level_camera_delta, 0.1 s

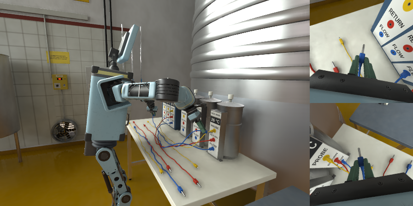R 294 316 833, 50 83 -25, -44 0 -90, 15. L -6 420 1566, 19 82 53, 94 0 -34, 15. Base. Camera 546, 0 18 98, 100 -1 0

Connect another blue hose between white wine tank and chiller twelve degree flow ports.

R497486544500483500485 L509487508500516500485 B500500500
